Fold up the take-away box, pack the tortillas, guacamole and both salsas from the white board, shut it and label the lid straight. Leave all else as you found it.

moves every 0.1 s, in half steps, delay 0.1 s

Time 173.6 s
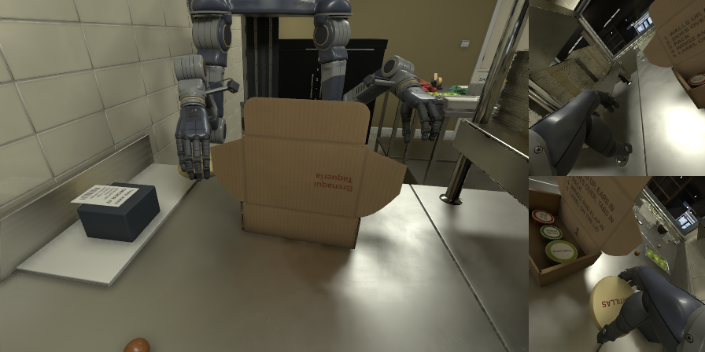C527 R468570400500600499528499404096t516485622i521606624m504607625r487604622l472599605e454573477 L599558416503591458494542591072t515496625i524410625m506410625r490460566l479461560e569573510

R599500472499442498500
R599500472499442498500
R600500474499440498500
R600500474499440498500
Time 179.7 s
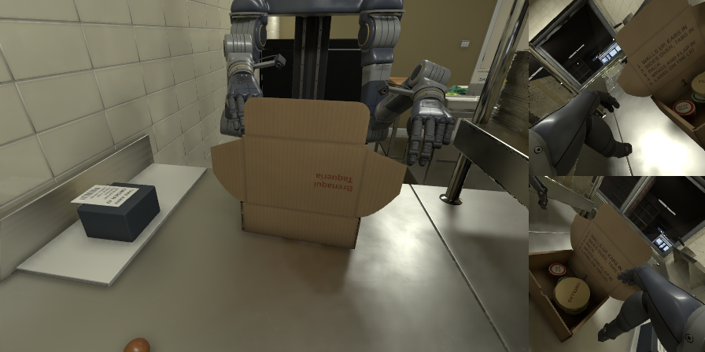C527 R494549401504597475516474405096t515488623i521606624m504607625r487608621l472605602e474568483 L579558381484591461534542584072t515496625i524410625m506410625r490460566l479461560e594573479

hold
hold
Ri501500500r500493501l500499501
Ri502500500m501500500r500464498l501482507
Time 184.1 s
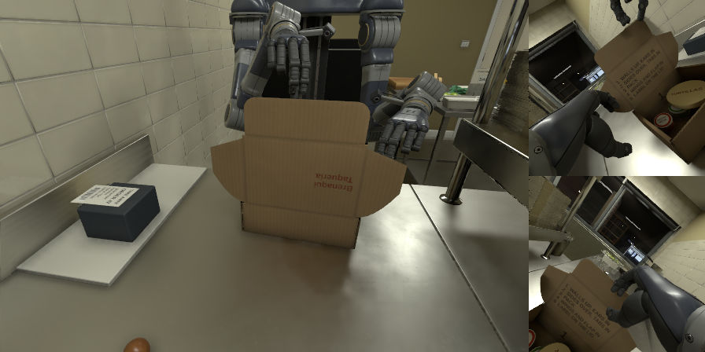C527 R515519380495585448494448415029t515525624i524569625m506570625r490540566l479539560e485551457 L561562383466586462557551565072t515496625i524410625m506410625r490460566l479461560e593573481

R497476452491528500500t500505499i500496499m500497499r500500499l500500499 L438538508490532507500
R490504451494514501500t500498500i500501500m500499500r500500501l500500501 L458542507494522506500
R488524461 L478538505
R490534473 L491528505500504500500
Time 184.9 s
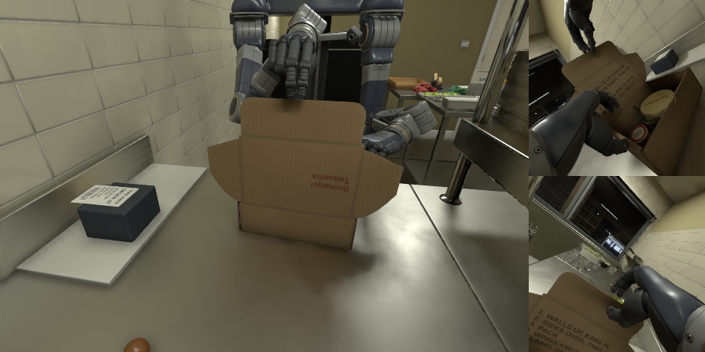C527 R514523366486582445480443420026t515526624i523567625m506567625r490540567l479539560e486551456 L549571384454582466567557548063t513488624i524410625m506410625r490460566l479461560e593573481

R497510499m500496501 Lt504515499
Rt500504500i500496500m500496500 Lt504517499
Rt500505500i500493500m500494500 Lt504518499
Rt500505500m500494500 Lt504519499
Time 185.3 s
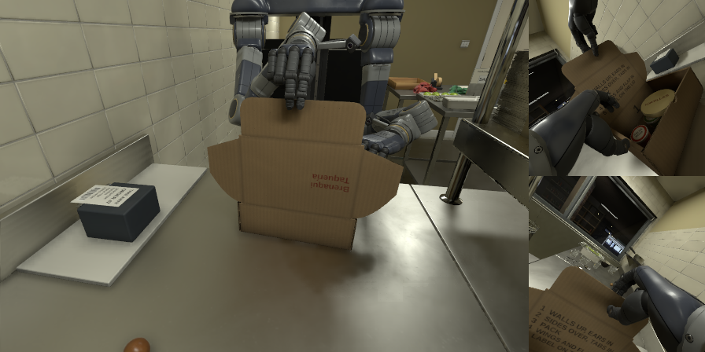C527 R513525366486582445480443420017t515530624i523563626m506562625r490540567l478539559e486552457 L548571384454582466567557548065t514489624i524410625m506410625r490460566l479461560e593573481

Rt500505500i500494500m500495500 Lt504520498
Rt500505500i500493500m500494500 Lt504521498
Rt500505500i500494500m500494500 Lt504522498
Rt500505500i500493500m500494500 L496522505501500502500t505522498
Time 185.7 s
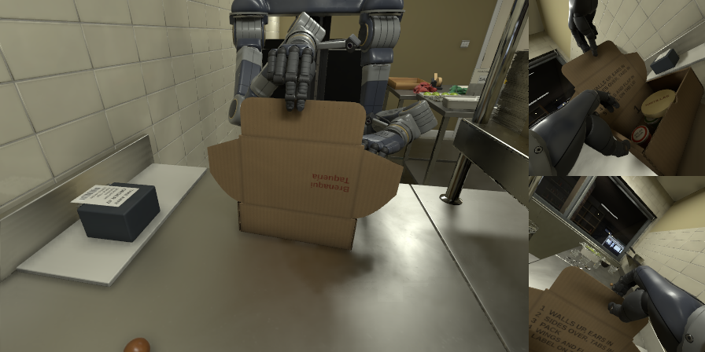C527 R513525366486582445480443420006t515535625i524556626m506556626r490540567l478539559e486552457 L548571383454582466567557547066t514491624i524410625m506410625r490460566l479461560e593573481

Rt500506498i499495498m500498498r500500499
Rt501517494i498490496m499495496r500500497l501500498 Lt505522497
Rt503527488i497486494m499491494 Lt506523497
Rt503528487i497487494m499489494r500500497l501500497
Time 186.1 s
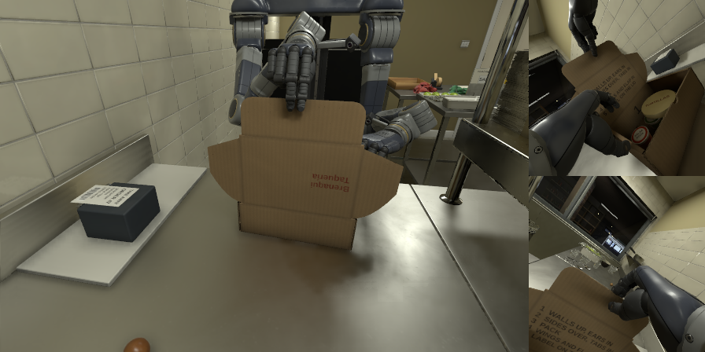C527 R513525366486582445480443420001t515537625i524553626m506553625r490540565l479539558e486552457 L548570383454582466567557547067t514492624i524410625m506410625r490460566l479461560e593573481

Rt503528487i496486494m499488494r500500497 Lt506522496
Rr500500497l501500498 Lt507522496
Rr500500497l500500498
Rr500500497l500500498 Lt507521496
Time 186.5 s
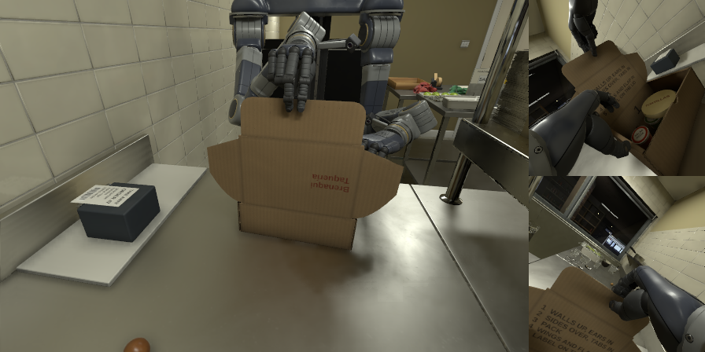C527 R514525366486583445480444420000t514539624i523553625m503552625r490540561l479539555e486552457 L548571383454582466567557547067t515492623i524410625m506410625r490460566l479461560e593573481

Lt508519497
Rr500501497l500501498 Lt508517497
R498500505496500502500 Lt509517498
R499500512490500503500e489512513 Lt508517498
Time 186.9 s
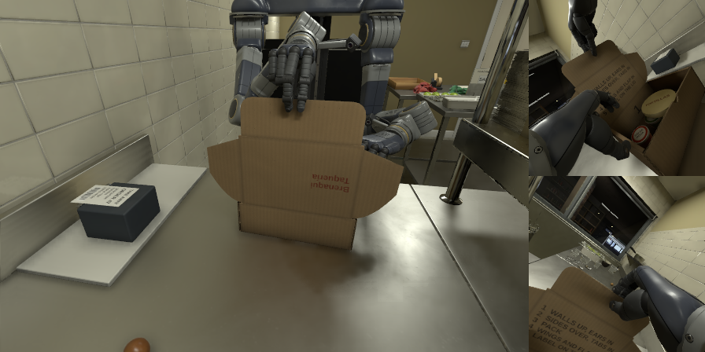C527 R514525366486583445480444420000t514538624i523553625m503552625r490540558l479540553e486552457 L548571383454582466567557547067t515492622i524410625m506410625r490460566l479461560e593573481

R502502517484500504500r499501499l500501499
R502506521480500504500 Lt507517499
R504510525476500506500
R504516525474500507500i497485493m503488493r500501499l500501499 Lt506517499
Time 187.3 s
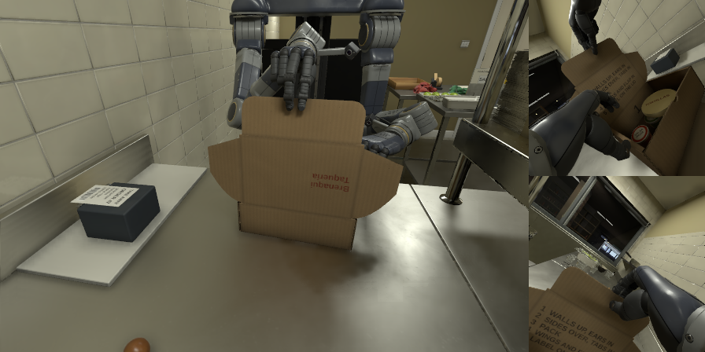C527 R514526370484575435482433428000t514539624i523553625m503552625r490541557l478541552e484558464 L548571383454582466567557547067t515492622i524410625m506410625r490460566l479461560e593573481

R502522524474502507500
R503530523472502508500
R501540520471500509500t503526488i499485494m496489494r500501499
R500548516471500509500
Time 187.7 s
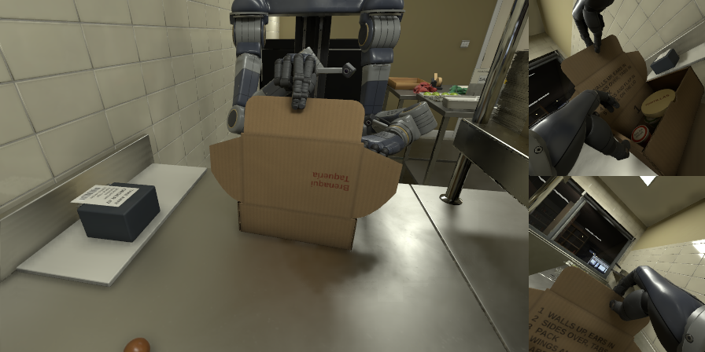C527 R516528375480558421485418444000t515540623i521553625m509553625r490542556l478542551e482566477 L548571383454582466567558547066t515491622i524410625m506410625r490460566l479461560e593573481

R498554510472500508500
R497556504472500508500t502521490i497482492m498485492 Lt506518498
R497556499472502508500
R496552497474502507500
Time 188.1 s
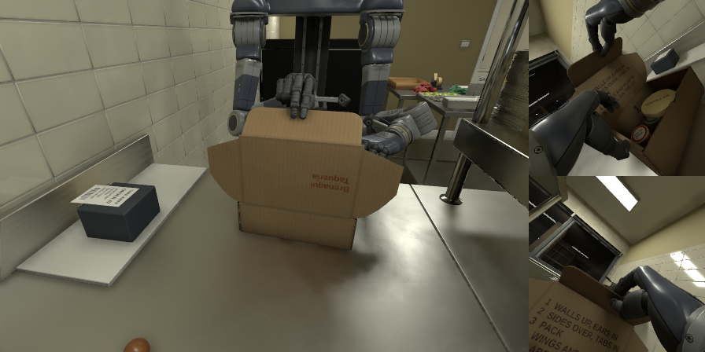C527 R516535377477537410491407464000t515542623i523554626m506554625r490543556l478542551e481571489 L548571383454582466567558547066t515491622i524410625m506410625r490460566l479461560e593573481

R495548496476500506500t502523489i497484493m499487493 Lt505517499
R494546494477500508500
R496542493479500507500t503526488i496487494m500488494
R498536492482500505500
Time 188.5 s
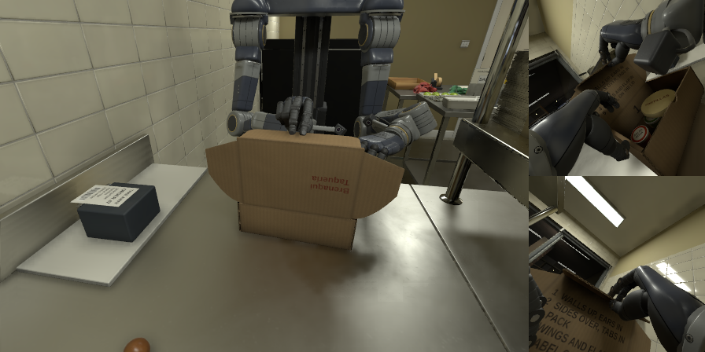C527 R515543376475514404496401486000t517538624i527551625m506552624r490543556l478542551e480571490 L548571383454582466567558547067t514492621i524410625m506410625r490460566l479461560e593573481

R500532491488498504500
R499528489493498504500
R502520504t500514495i498493497m497493497
R509510529509500500500t501499500i501499500m500499500 Lt505517499
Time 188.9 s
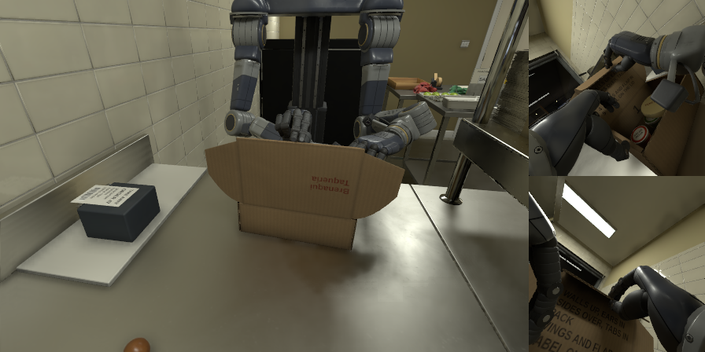C527 R515546375476504403499400496000t516539624i524553625m510555625r490543556l478542551e479570487 L548571383454582466567558547067t514492621i524410625m506410625r490460566l479461560e593573481

R511494537522502495500t501498500i501500500m500500499
R507472526534502491500t501497500i500502500m501502500
R505456518538500491500t500497499i500503499m500503499 L500508504t502503502i500507500m500505500
R504448516537500489500t499493500i499509499m500508500r500499502l500499501 L502490504503498501500t501501503
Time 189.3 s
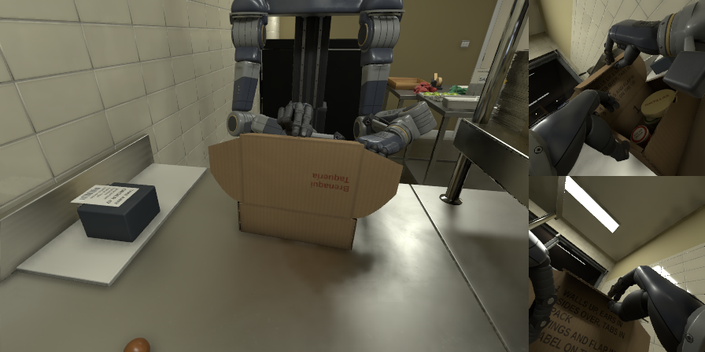C527 R517542382475522406494402479005t517536624i526556626m510556625r490543556l478542551e481572495 L548571383454582466567557547067t514492621i524410625m506410625r490460566l479461560e593573481

R506448520531500490500t499485500i499517499m499515500r500498506l500500503 L517470498503490501500t501500502m500505500
R507450526524498494500t499479501i500525499m499520500r500498506l500499504 L538452491502480499500t501499501m500503500
R493462533519498497500t499481500i499520500m498520500r500498504l501498506 L562450485503472496500t500498500
R464476535517498498500m498513500r500500505 L576456477504466495500i500502500m500502500
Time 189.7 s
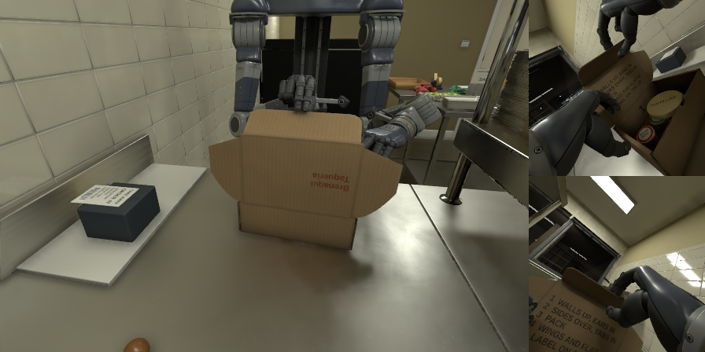C527 R518532386478543413489410458042t516519625i525577625m509574625r490540561l478541554e483572492 L554564382458583464563555555061t515492624i524416625m506416625r490460566l479461560e594573479

R439488539519496497500m498506500r500501503l500500502 L579462465504462495500t500494500i499504500m500504499r500500498l500500499
R420488545520494496500r500501503l500500502 L570464449503462496500t500499500i500500501m501500500r500500499l501500500
R410488544522494495500r500500502 L549464431499466498500i500499500
R404492533522494495500 L524466417496472502500i500498500r500500501
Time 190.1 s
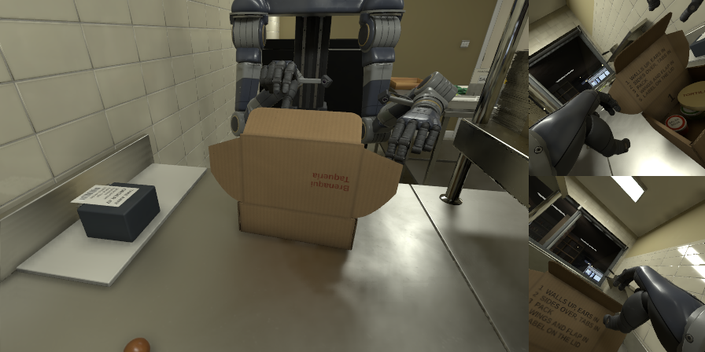C527 R504529395483557419489418445058t515510624i524584625m507583625r490541565l478540558e482574502 L571556372472585456546552572056t515489624i524418626m506418625r490460565l479461559e595571471

R405500510522494495500 L503474412493478504500m500499500
R409508478522492495500 L487482416492482502500
R413514456521492498500e451486447 L476492429494488501500
R415520448521494498500 L466502445496492502500
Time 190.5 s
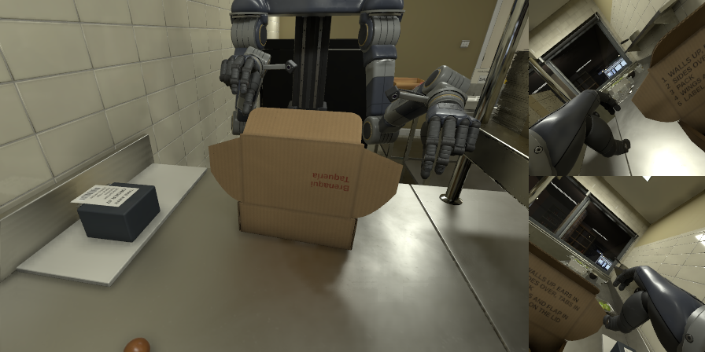C527 R481531392489571431490430430058t515510624i524584625m507583625r490540566l478539559e477572496 L571551351478583448533556576058t515490624i523417625m507417625r490460566l479461560e594567460

R420524443519496497500 L466510462496496502500
R423526441518496495500 L470510478
R440536443514496497500 L481508490
R465552448511496499500 L492504498
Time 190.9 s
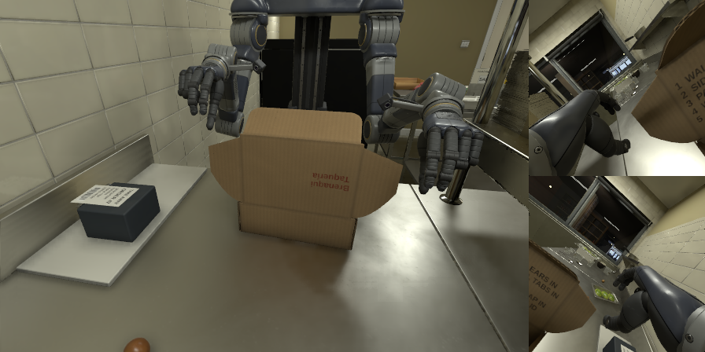C527 R466536381492580440490440421058t515510624i524584625m507583625r490540566l478539559e467567486 L565553344478582447531557576058t515490624i523417625m507417625r490460566l479461560e592565457

R490560456
R505556468
R511548478
R509534484
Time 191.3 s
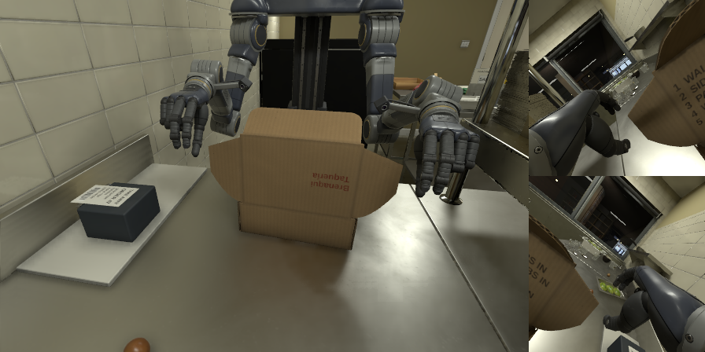C527 R464549372493582443492443419058t515510624i524584625m507583625r490540566l478539559e468567486 L565553344478582447531557576058t515490624i523417625m507417625r490460566l479461560e592565457

R508522489
hold
hold
hold
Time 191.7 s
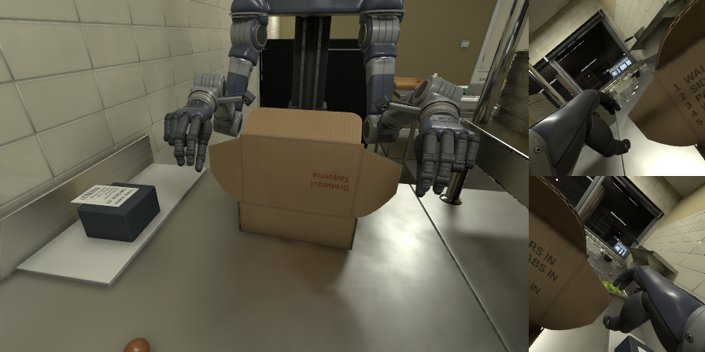C527 R465553369493582443492442419058t515510624i524584625m507583625r490540566l478539559e468568486 L565553344478582447531558576058t515490624i523417625m507417625r490460566l479461560e592565457

hold
hold
hold
L501496502
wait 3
R503500496500502500500 L479500500
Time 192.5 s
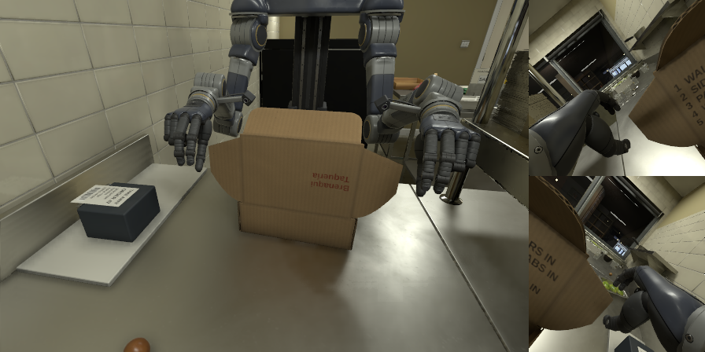C527 R465553369493582443492442419058t515510624i524584625m507583625r490540566l478539559e468568486 L565553344478582447531558576058t515490624i523417625m507417625r490460566l479461560e592565457

R504498491 L460500497500502500500
R511498492 L462498500
R516500496 L473498505
R518500500 L484498508
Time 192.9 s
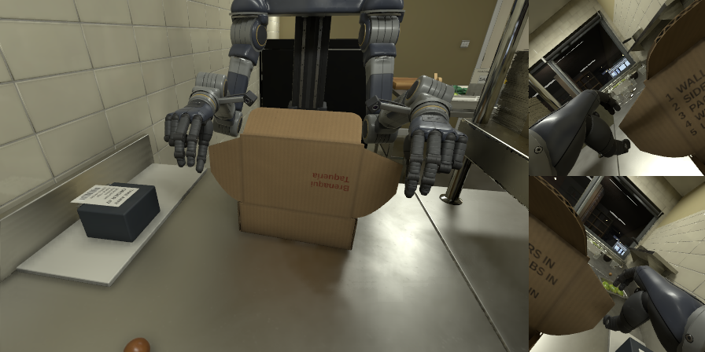C527 R467553367493582443491443419058t515510624i524584625m507583625r490540566l478539559e469567485 L558553343477582447532557576058t515490624i523417625m507417625r490460566l479461560e590565456

R517498502 L488500511
R517498507 L490500515500502500500
R517498511500496500500 L490498519500504500500
R522498516502492499500 L490500524502506499500t505500501
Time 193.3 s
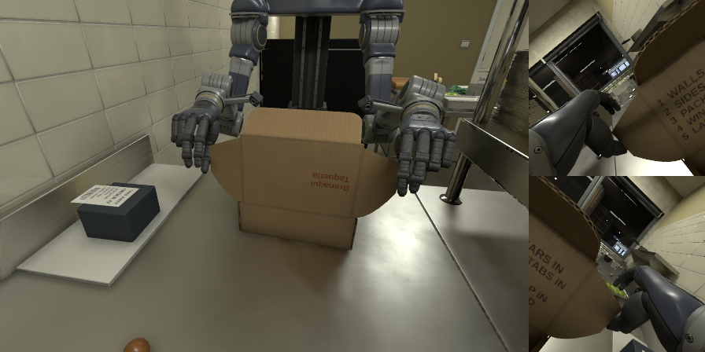C527 R470553368493582443491443419059t511510624i524584625m507583625r490540566l478539559e470568485 L556553345477582447533557575058t510490624i523417625m507417625r490460566l479461560e590566457

R526500518504492498500t506501501 L487500527504510500500t507499501
R529500521507490496500t508501501 L483500532507512501500t509498501
R535500522509486495500t510502501 L480502535509512500500t511497501
R538500520511484494500t512503501 L480502538511514499500t512496501
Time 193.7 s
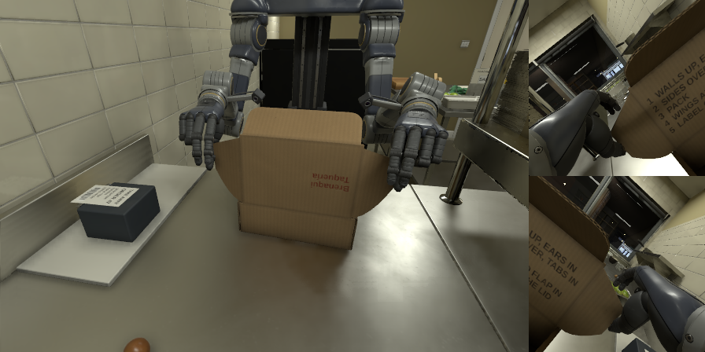C527 R475553373499584446498446416060t511508624i524584625m507583625r490540566l478539559e469568486 L554553352474584453540554574060t510492624i523417625m507417625r490460566l479461560e591566458

R537502519512484493500t510503501 L477502537514518497500t512496501
R536502517512484493500t508503500 L475502534515518499500
R534498513512482493500t505503500 L475500529513516500500
R533496507511484494500 L475498525512516501500
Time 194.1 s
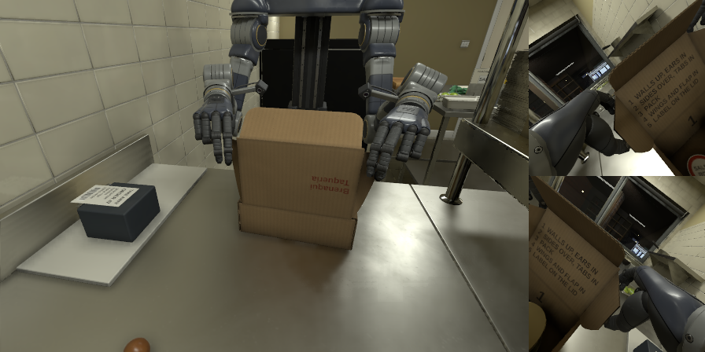C527 R482554376508588454506453412058t519511625i524584625m507583625r490540566l478539559e467567484 L549554358470588464549547574058t519489625i523417625m507417625r490460566l479461560e591565456

R536494503509486495500t501501500e484486479 L470494521512516501500t501498500
R542494498509486495500t500501500 L461494521511514499500
R549494494509486495500 L453494518510514497500t500499499i505496500
R555494493506486499500t500501500i506504500 L445494520505516497500t499499499i507494500
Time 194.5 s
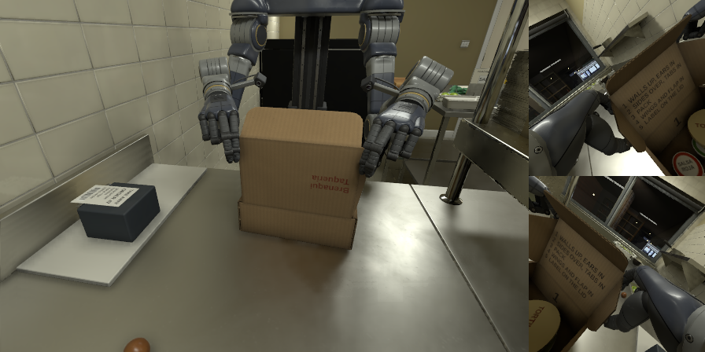C527 R489553376518591462512459409059t516509624i522583625m507583625r490540566l478539559e465564480 L544552362466590475555541573056t519488625i521419625m506416625r490460566l479461560e591563452

R529494491502492504500i502501500 L464496510501510497500i505496500
R522496495 Lt499500500i505497500
R509496500t501503500i499499500 L493496504i500500501
Li498502500
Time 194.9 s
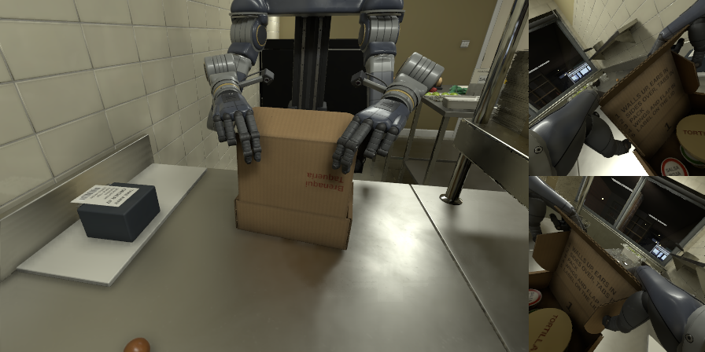C527 R492552375518591463516460410060t516509624i524584625m507583625r490540566l478539559e465563478 L539552362466591477558540571060t515491624i526415625m507416625r490460566l479461560e590562451

Rt501504500 Lt501497500
hold
R501498506 L501500506
R501506527494504501500 L500508521494504501500t502496500
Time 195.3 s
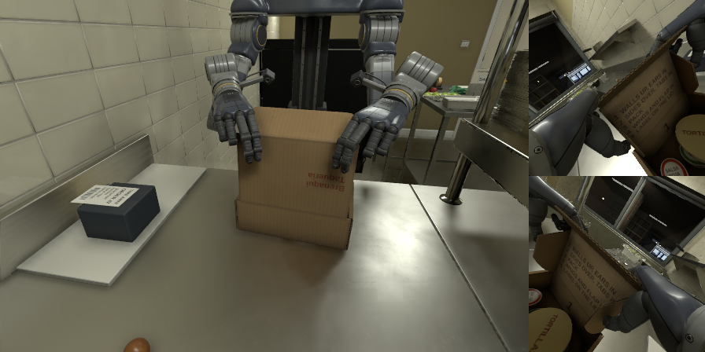C527 R493552375518591463516460410059t515509624i524583625m507583625r490540566l478539559e465563478 L539552363466591477559540570059t514491624i524417625m507416625r490460566l479461560e590562451

R503514548487508505500t501504500 L499514537488506504500
R506516549479506507500 L502518542480504506500t502496501
R509514538472502508500 L505516536472502508500
R508514532472502508500t502501500 L507516530471502509500
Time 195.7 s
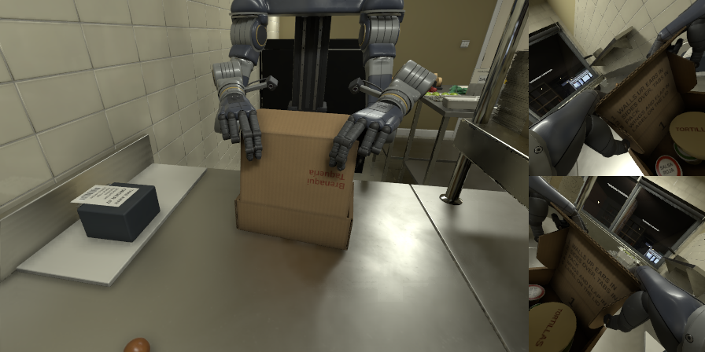C527 R493555383514587452515450415056t515512624i524583625m507583625r490540566l478539559e472571493 L539555369462587468559550563057t514488624i524417625m507416625r490460566l479461560e591569463

R509518529473500510500t502500500 L506518528473502510500t503499500
R509520529473496510500 L509522529473504510500
R509524529472492511500t502499500 L509526529471508509500
R508528528472486511500 L510530527470512507500t503500500
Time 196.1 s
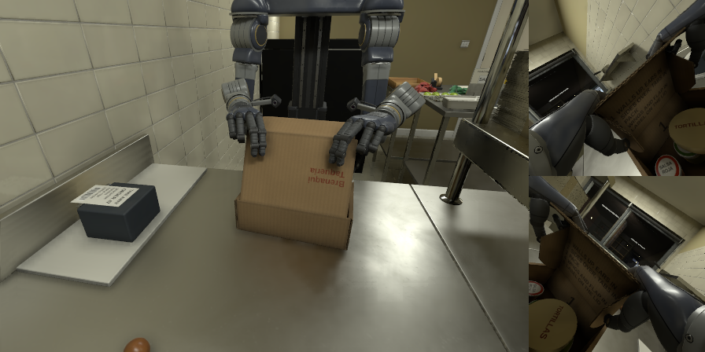C527 R495558388509575435520435427056t515512624i524584625m507583625r490540566l478539559e483574510 L541558374456575451557566549056t515488625i524417625m507416625r490460566l479461560e592573479

R506532524474484511500t503499500i500500501 L510534522473516505500
R503534519479484511500 L508534519475518504500t502501500
R501534515481484510500t502499500 L507534517476516502500t502501500
R500528513481486510500i500499500 L507528512479512502500
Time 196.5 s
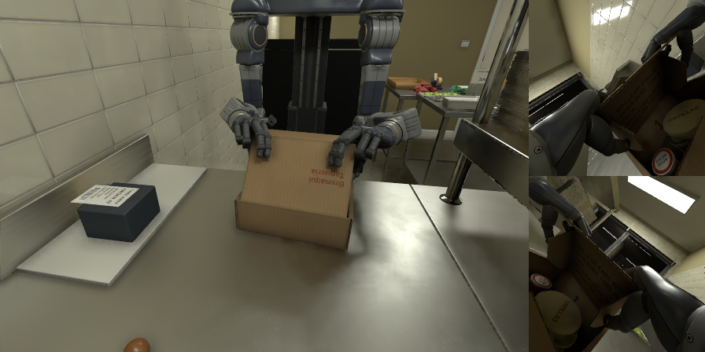C527 R496564393512563423534425443058t516511624i524584626m507583625r490540566l478539559e492574519 L542564379447563443559576528057t516489624i524416625m507416625r490460566l479461560e592574486

R497520511482490509500i500498500 L505522509481510503500t501505500i500496501m500496500
R484502517 L505518502t501509500i500492500m500493500
R474480523501498502500 L508518494499502498500t501509500i500492500
R475454525516504496500 L506520494t501507500i500494500
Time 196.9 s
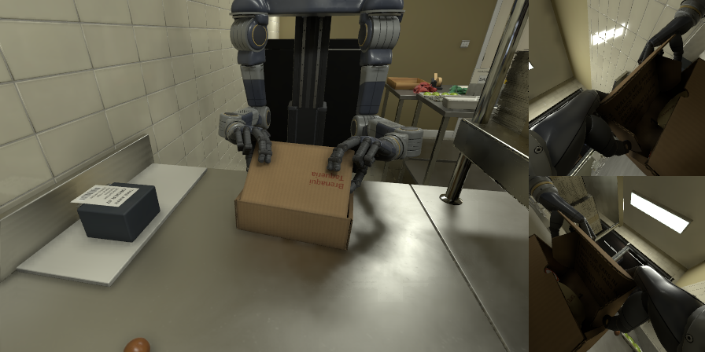C527 R494566396513556418541422453058t516510624i524583626m507583625r490540566l478539559e495573521 L543568380443556440560579516068t516494625i524410626m507412625r490460566l479461560e592574486

R477438521529510491500t499500500i500501499 L504528495t500508499
R486434512535514488500 Lt499511499
R493438504538516486500t498500500 L501522493t500515499i500502500
R504446503539520488500t499500500 L501520493503500501500t500518499i500504500
